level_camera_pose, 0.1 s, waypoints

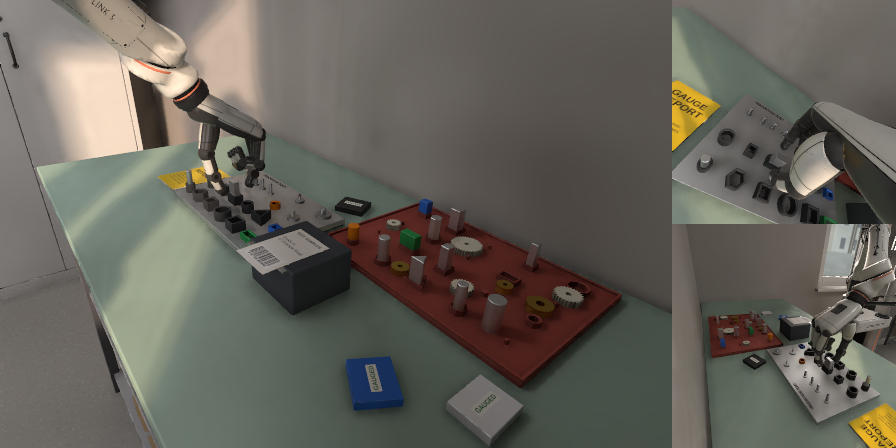R -202 331 813, -2 100 0, 81 2 59, 25, tips 22 34 176, 22 99 178, 9 62 104, -14 57 94, -30 55 85. Base. Camera 394, 2 46 89, 100 -3 0
R449583453498600500581502559025t500500500i500500500m500500500r500500500l500500500 B500500500

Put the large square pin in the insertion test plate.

R452578453498600500581502559026i500499499m500500501r500501500
